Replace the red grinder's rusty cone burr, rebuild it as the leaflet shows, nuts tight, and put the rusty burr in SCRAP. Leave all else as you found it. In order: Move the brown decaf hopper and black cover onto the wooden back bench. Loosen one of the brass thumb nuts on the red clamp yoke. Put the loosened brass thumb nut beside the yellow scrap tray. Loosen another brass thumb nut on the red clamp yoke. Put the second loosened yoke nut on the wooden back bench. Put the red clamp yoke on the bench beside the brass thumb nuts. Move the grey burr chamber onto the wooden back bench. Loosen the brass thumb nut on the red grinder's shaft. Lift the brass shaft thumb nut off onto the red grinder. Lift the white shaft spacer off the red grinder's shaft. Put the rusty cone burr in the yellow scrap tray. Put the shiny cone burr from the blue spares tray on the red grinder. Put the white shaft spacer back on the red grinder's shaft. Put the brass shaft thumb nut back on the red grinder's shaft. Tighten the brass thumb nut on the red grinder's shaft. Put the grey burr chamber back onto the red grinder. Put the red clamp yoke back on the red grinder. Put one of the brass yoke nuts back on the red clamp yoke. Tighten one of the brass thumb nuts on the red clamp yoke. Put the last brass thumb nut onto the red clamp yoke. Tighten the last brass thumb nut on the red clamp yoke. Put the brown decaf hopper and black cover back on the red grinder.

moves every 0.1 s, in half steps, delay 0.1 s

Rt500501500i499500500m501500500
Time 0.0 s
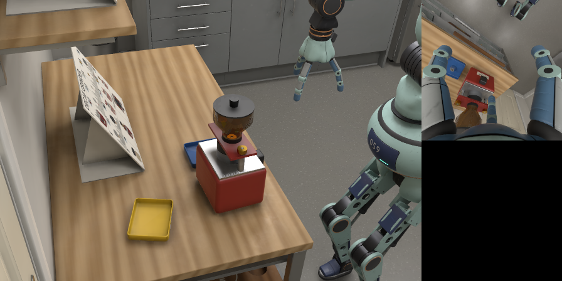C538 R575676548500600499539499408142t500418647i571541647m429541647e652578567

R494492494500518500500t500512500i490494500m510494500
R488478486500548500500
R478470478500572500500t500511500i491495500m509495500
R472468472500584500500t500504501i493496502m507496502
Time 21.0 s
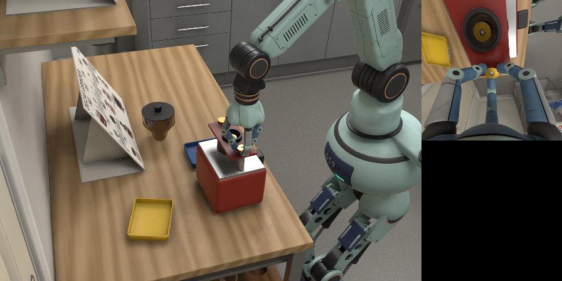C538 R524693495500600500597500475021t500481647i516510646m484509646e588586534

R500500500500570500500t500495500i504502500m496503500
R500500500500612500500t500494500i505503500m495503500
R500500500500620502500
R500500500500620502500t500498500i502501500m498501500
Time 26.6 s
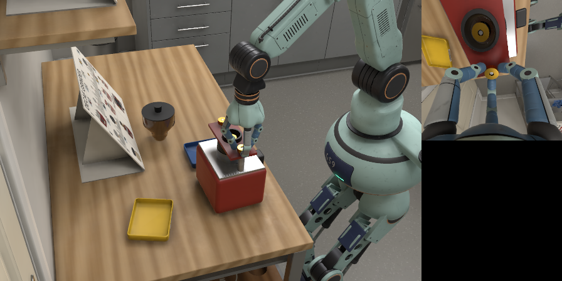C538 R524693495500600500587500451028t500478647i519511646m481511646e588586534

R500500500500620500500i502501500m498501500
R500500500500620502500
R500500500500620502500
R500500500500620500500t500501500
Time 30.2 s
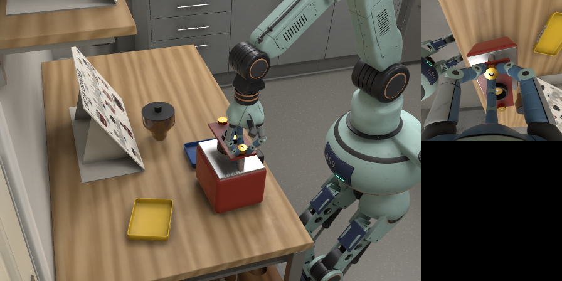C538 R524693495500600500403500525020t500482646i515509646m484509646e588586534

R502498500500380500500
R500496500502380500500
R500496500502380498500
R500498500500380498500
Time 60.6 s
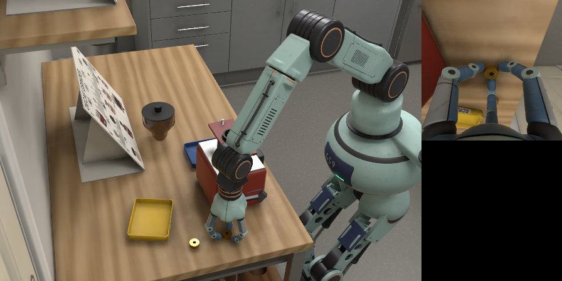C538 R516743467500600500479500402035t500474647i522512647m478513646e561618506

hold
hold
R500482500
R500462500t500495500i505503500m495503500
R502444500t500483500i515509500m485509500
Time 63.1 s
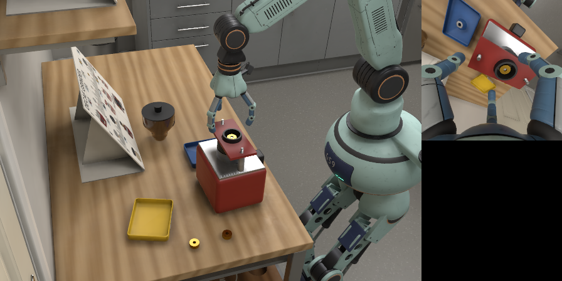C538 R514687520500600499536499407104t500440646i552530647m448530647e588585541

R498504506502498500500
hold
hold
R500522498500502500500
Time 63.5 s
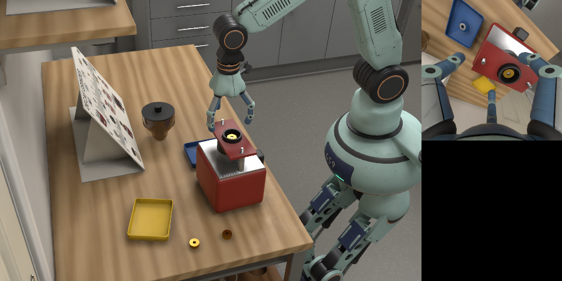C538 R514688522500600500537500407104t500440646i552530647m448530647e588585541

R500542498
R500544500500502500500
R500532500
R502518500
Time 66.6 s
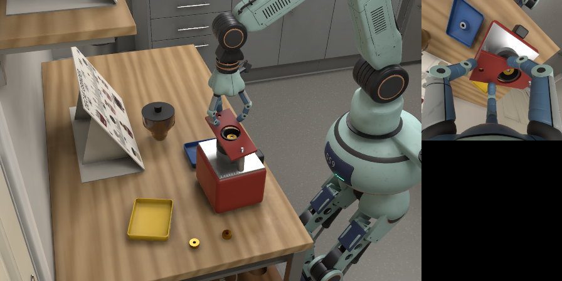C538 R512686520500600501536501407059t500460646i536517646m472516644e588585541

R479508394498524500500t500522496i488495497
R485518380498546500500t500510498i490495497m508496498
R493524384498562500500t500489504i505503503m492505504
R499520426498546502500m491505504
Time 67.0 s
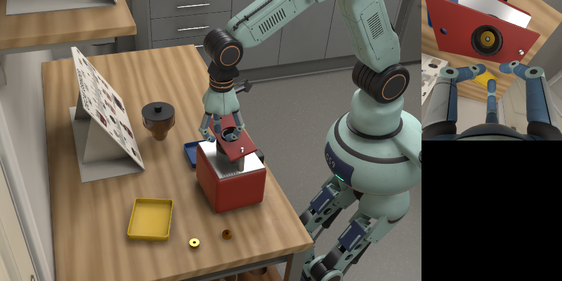C538 R509688498500600501512501401027t500480642i520511642m481511642e581589533

R502508472
hold
R500500502
hold
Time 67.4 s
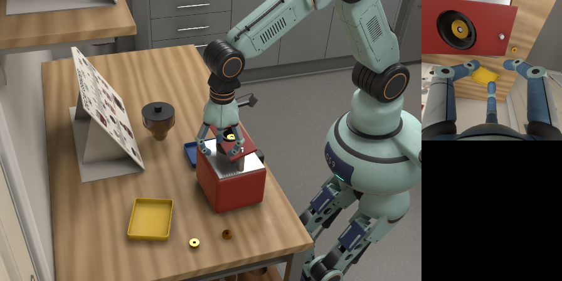C538 R509690492500600500498500400049t500467646i528516646m472516646e579592529

Rt500497500i503501500m497502500
R500490500500506500500t500485500i513507500m487508500
R502476500502516500500t500474500i523513500m477513500
R506478502504544498500t500477500
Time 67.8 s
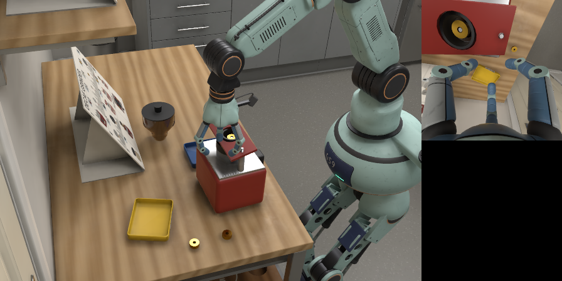C538 R509688492500600500495500400064t500459647i534520647m466520646e579591530

R510488506506576496500m486508500
R512498508508594498500
R514502508510600500500
R514504508510600500500i501501500
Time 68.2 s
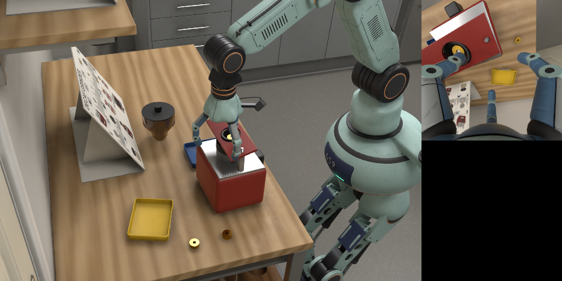C538 R511686493503600505442506419103t500441647i551529647m448530647e580591530

R516504508512600500500
R514504508512600502500
R514504508514600504500
R516502510516598506500
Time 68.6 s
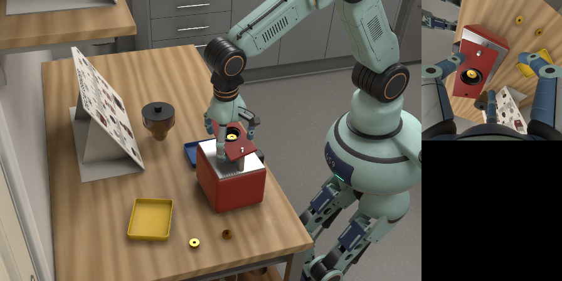C538 R515687495508599510402509482104t500440646i552530647m448530647e579591529

R516502510516598508500
R514502508516598508500
R514504508518600508500
R514504508520598510500
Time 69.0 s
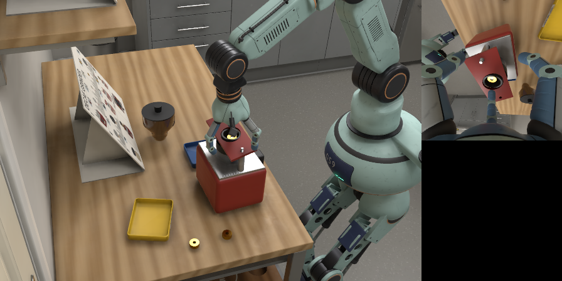C538 R518687497512598515416502554104t500440646i552530647m448530647e579592528

R514506508520596512500
R510504506514566510500
R504502502506528504500
R500500500502506500500
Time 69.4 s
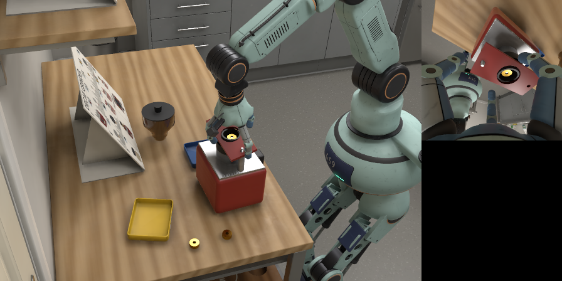C538 R521688498515597519458489590104t500440646i552530647m448530647e579592528

hold
hold
R504512502
R506528506
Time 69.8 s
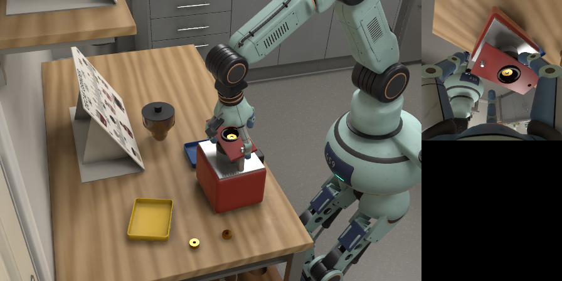C538 R521689498516597519459489591104t500440646i552530647m448530647e579592528

R506532508500498502500
R504528506
R504516502
hold
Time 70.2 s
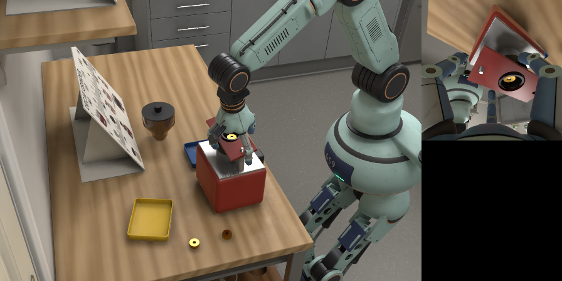C538 R522695500515597520458488590104t500440646i552530647m448530647e578593527

R500500500
Rt500503500i498499500m502499500
Rt500513500i490494500m510494500
Rt500512500
Rt500509500i490494500m510494500
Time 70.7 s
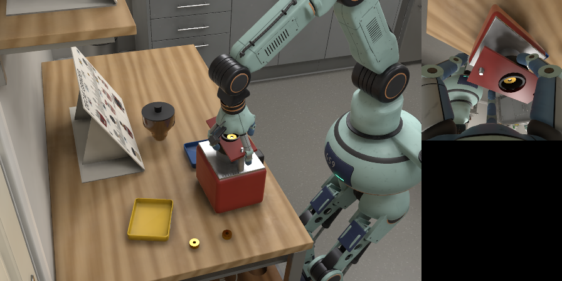C538 R522695500515597519458488590092t500447647i547527647m453527647e578593527

Rt500504500
Ri500501500m500501500
Rt500511500m499501500
Rt500512500
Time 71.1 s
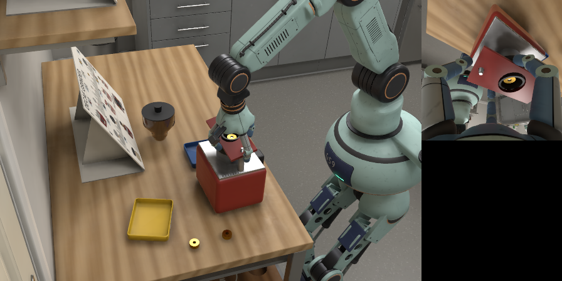C538 R522695500515597519458488590084t500454647i545525647m455525647e578593527

Rt500512500
Rt500500499i493496499m506497499
Rt500504498i486492499m513493499
Rt500510497i480488497m520489497
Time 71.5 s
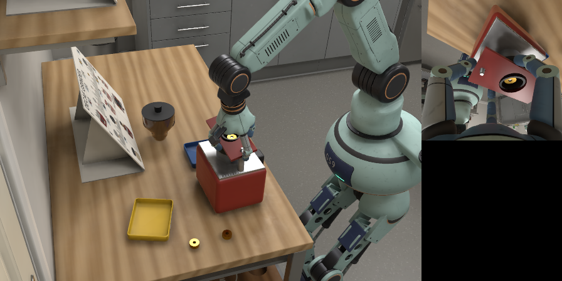C538 R522695499515597519458488590079t500460647i544526646m455525647e578593527

R500500502t500511497i481490497m518491497
Ri482492497m517493497
Rt500511497
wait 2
R502498502496500508500
R502498502492500514500
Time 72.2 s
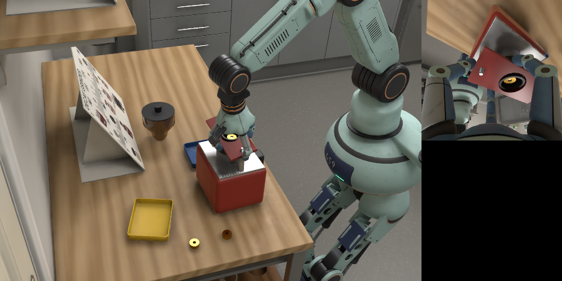C538 R522695500514597519459488590076t500460646i543523646m457523646e578593527

R504496502490500518500
R504492502490500520500
R504490502490502518500
R502490502490502512500
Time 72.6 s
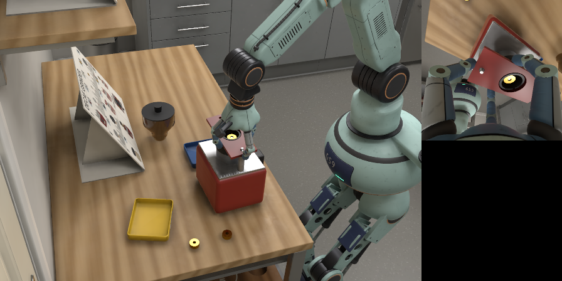C538 R522694500500599512460489591076t500461646i543523646m457523646e584588531

R500488502490500506500i481492497m517494498
R500484502492500500500
R500482502492502496500
R498482502492500496500
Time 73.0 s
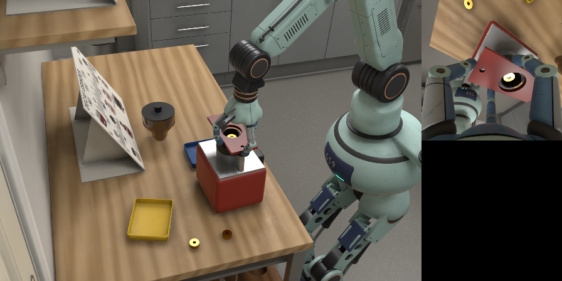C538 R522692500498600505461494592076t500461646i543523647m457523647e589585534

R498482502492500496500
R500484500494500498500t500509498i481493497m519493497
R500486500
R502490500
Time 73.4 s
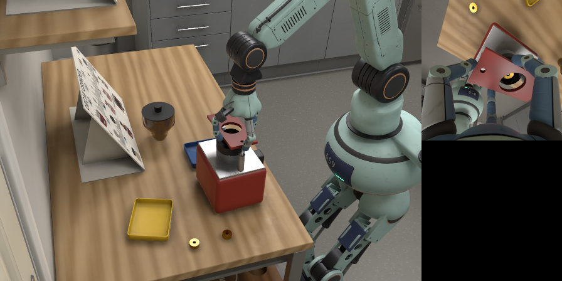C538 R522688500500600500461500592075t500462646i543523647m456524647e590585536

R500494500
hold
hold
hold
R500486500
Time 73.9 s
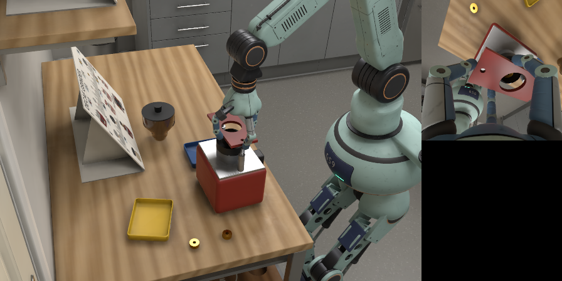C538 R522687500500600500461500592075t500462646i543523647m457524647e590584536

R500476498
R492478484502490500500
R482490466502476500500i480494497
R472512442500456500500
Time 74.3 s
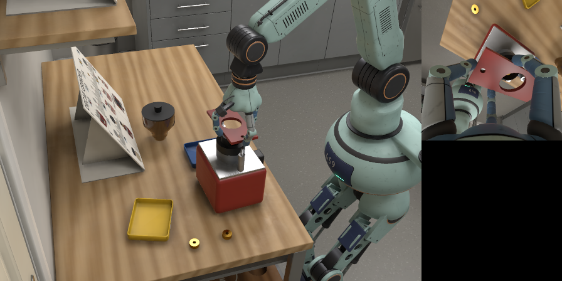C538 R522684499500600500459500591075t500462646i543523647m456524647e591584536

R467532422500438500500
R469552408500424500500
R475568406500418500500
R485582412500416500500
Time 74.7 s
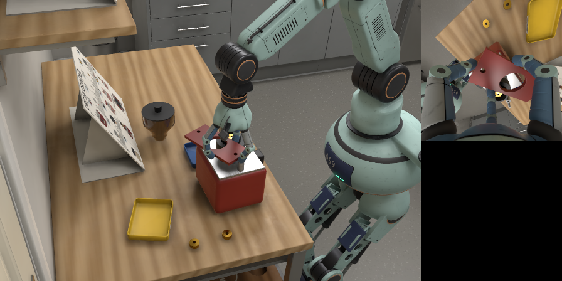C538 R515690483500600500424500565075t500462646i543524647m456524647e581591527

R495592422500414500500
R506602444500416500500
R514608468498420502500
R516614492498428502500t500507499m519493497
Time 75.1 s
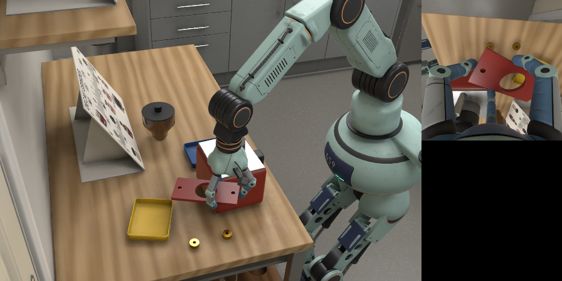C538 R514710467501600501400501508075t500462646i543524647m456524647e571603514

R514616506498438500500
R510600510500464500500
R504574506500488502500
R502546502
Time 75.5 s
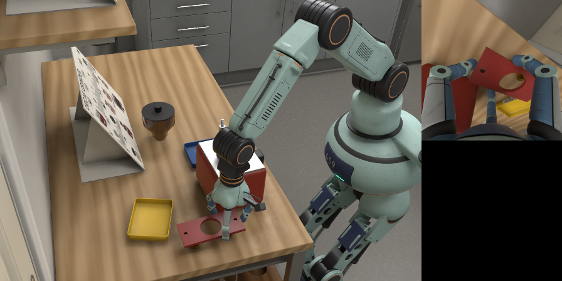C538 R517734467501600501406501466075t500462646i543524647m456524647e565613508

R500526502
R500510502
hold
R500498500498500500500i479494496m519494497
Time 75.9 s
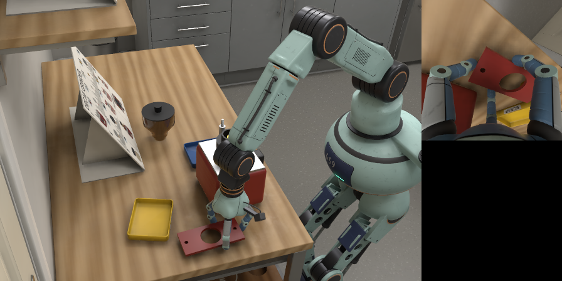C538 R517741467500600501406500465075t500462646i543524647m456524647e563616507

hold
R500500500
hold
hold
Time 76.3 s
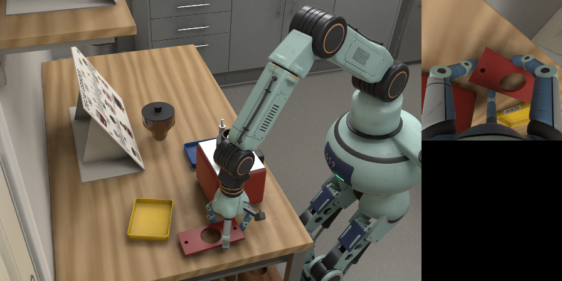C538 R517741467500600500406500465075t500462646i543524646m456524647e563616507

Rt500503499i490497499m510497499
Rt500499500i500500501m501500500
Rt500498500i502501500m498501500
Rt500496500i503502500m497502500
Rt500484500i508505499m491505500
Rt500480500i513509499m487509499
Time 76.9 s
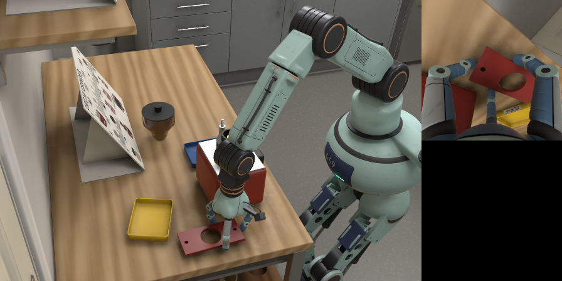C538 R517741467500600500406500465080t500460646i545525647m454525647e563616507

Ri509506500m492506500
Rt500492500i501502500m499501500
Rm504498500
Ri497498500
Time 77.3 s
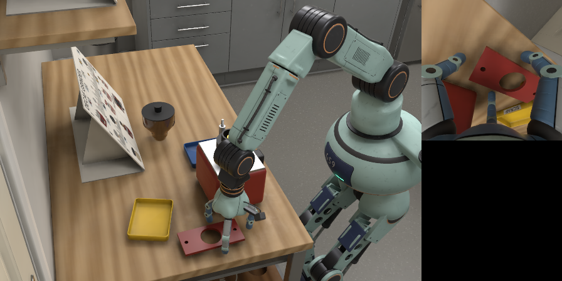C538 R517741467500600500406500465109t500441646i555532647m444532647e563616507

hold
hold
hold
R500476500t500503500i495498500m504497500
R498450502
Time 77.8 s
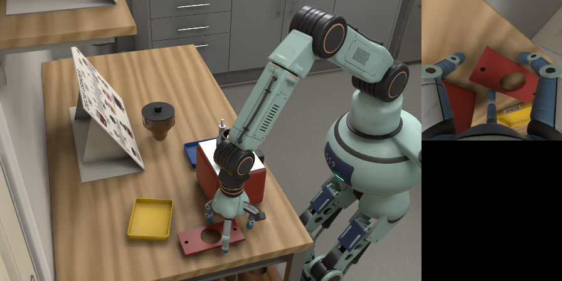C538 R517741467500600500406500465104t500440646i552530647m448530646e563616507

R492424510i496498500m504498500
R484406520t500503500
R482390530t500501500i496497500m504498500
R488382542t500506500i490494500m510494500
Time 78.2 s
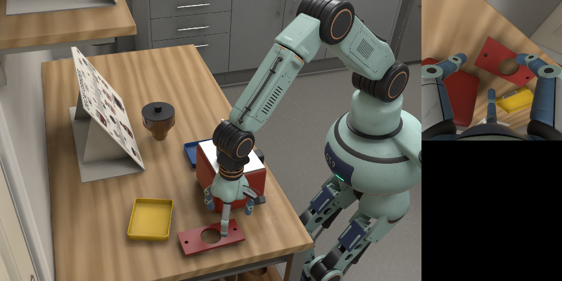C538 R515726469500600500406499465096t500443646i548528646m452528646e567608512

R502384554t500501500i496498500m503498500
R514390564i503502500m497502500
R523404580i506503500
R525422596502498498500
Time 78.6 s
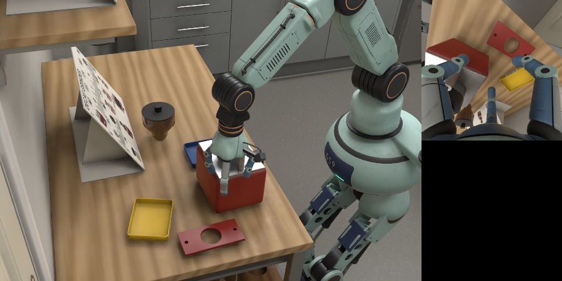C538 R515701480499600499406499465087t500446646i543525647m457525647e577595524

R519444608
R509466610
R499486594
R495500566
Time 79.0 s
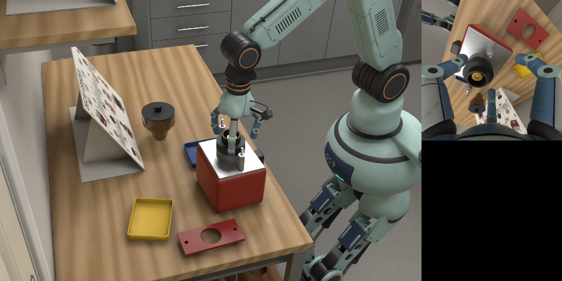C538 R519688502500600499407499464094t500445646i547527647m452528646e588585536

R494506534
hold
hold
hold
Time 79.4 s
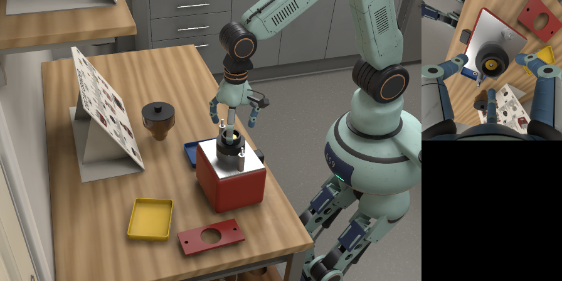C538 R518688511500600499407500464094t500445646i548527647m452528646e589584539

R500526500
R498554500
R498572500
R500578500
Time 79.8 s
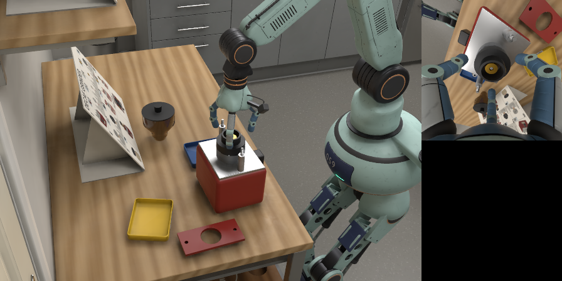C538 R518694511500600500407500464094t500445646i548527647m452528646e587586538

R500562500
R500542500
R500520500
hold
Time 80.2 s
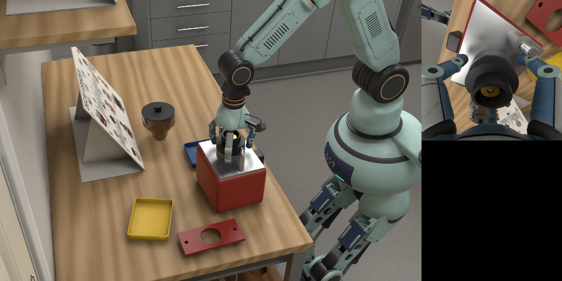C538 R518707511500600500407500464094t500445646i548527647m452528646e580589535

hold
Rt500507500i495497500m505497500
Rt500513500i489494500m511494500
hold
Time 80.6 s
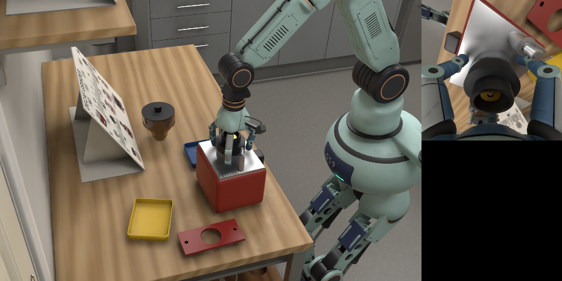C538 R518708511500600500407500464089t500448646i546526647m454527646e580590535

Rt500510500i490495500m510494500
Rt500505499i494497499m506496499
Rt500515497i483490496m518489496
Rt500524493i472484490m529483490
Rt500525493i472483490m530482490
hold
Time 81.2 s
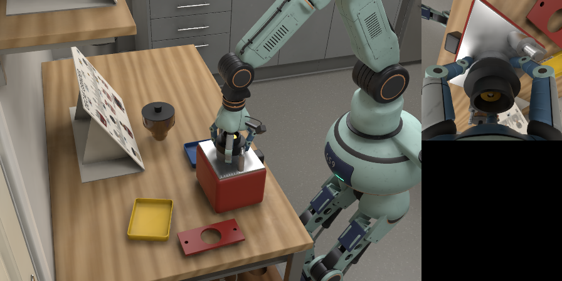C538 R518708511500600500407500464073t500455646i538522646m461523646e580590535

Rm529482490
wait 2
R500480500
R500458500
R500444500
R500440500
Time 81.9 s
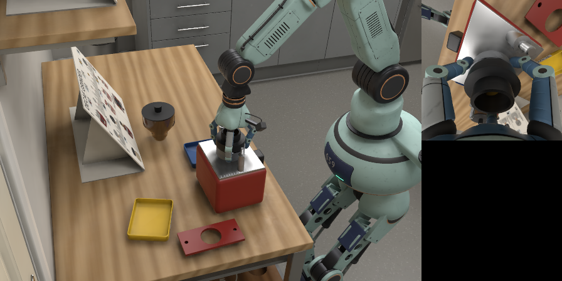C538 R518704511500600500407500464073t500456646i538521646m462523646e582588536

R500438500
R498442500
R488454500500506500500i472484490m528481490
R474466500500514500500
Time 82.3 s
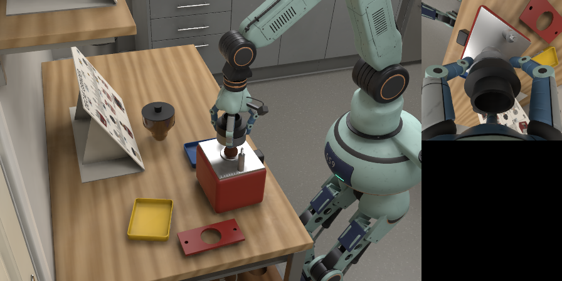C538 R518692511500600500407500464073t500456646i538521646m462523646e588585538

R448482500500526500500
R422500501500540500500
R400526501502554500500
R390550501500564502500
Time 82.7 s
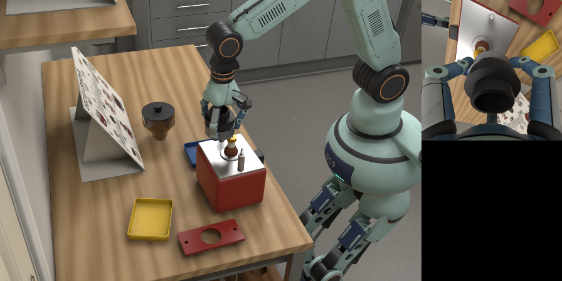C538 R507688511500600500402500482073t500456646i538522646m461523646e581589537

R398574503500566502500
R414590507500566502500t500523494m528480490
R430604511500568504500
R442612514500568504500
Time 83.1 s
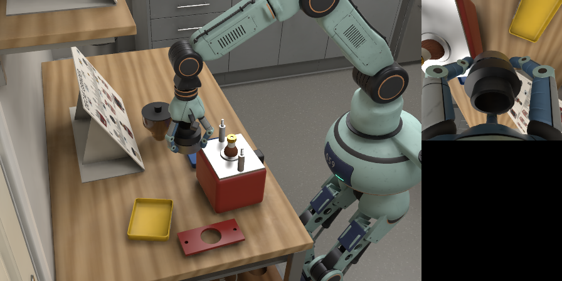C538 R485704511501600500405501530073t500456646i538522646m461523646e561604533

R454618516500566504500
R464618516500564504500
R478602514500552502500
R490580508500536502500
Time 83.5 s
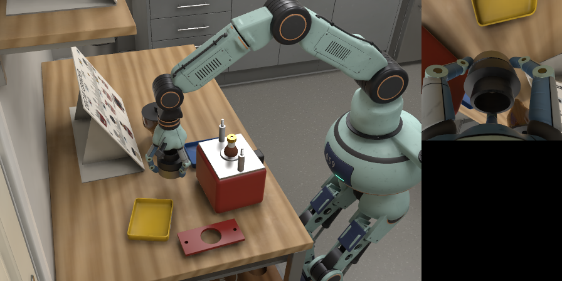C538 R475729514501600500431500572073t500456646i537522646m461523646e547621532

R498548502500518502500
R500524500
R502508500
hold
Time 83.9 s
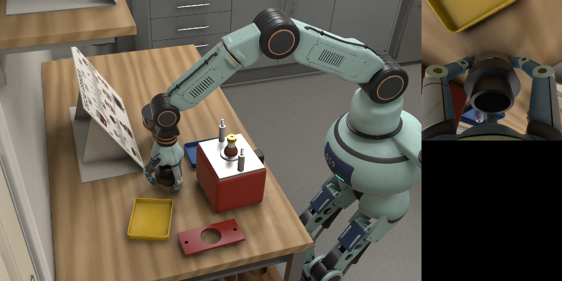C538 R473742516501600500444500583073t500456646i537522646m461523646e542629532

hold
hold
R500500500t500518496i479488494m521484494
R500498500t500506499i493496499m507494499
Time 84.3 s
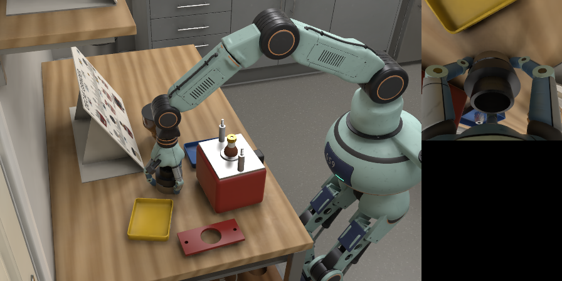C538 R473743516500600500444500583073t500456646i537522646m461523646e542629532

Rt500499500i501500500m499500500
Rt500497500i503501500m498502500
Rt500495500i504502500m496503500
Rt500490500i510506500m492505500
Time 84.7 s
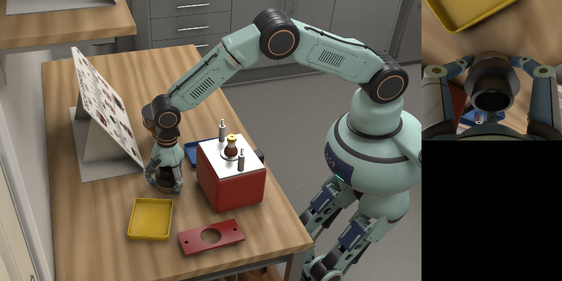C538 R473742516500600500444500583078t500453646i540523646m459524647e542629532

Rt500492500i508505500
Rt500495500m496502500
Rt500499500
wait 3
R500482500
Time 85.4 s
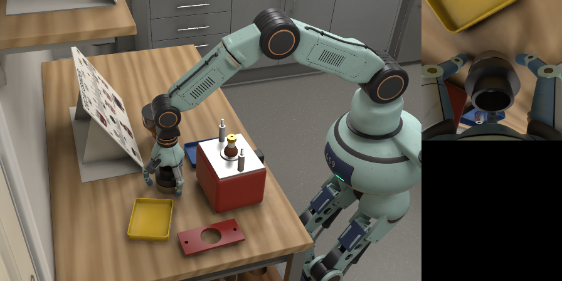C538 R473742516500600500444500583095t500445646i548528646m452528647e542629532

R500462500t500507500i495497500m505497500
R500440500t500513500i489494500m510494500
R500426500m510494500
R504424498t500512500i490494500m510494500
